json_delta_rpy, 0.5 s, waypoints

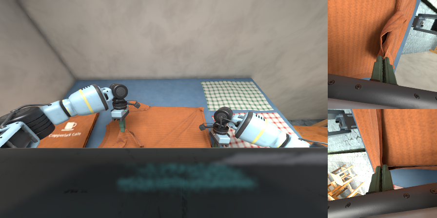R 259 -270 848, -54 3 -84, 84 -2 -54, 3. L 363 221 907, -53 2 -85, -85 2 53, 3. Base. Head 0 52. Camera 81 0 1438, 62 0 -78, 0 -100 0

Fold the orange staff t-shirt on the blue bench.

{"right": {"position": {"x": 13.9, "y": -0.2, "z": -12.8}, "rotation": {"roll": 0.0, "pitch": 5.7, "yaw": 0.0}, "grip": 0.05}, "left": {"position": {"x": 39.4, "y": -1.1, "z": -43.1}, "rotation": {"roll": 0.4, "pitch": 6.0, "yaw": 0.1}, "grip": 0.05}, "base": {"forward": 0.1, "left": 0.0, "turn_left": 0.0}, "head": {"pan": -0.1, "tilt": -0.1}}
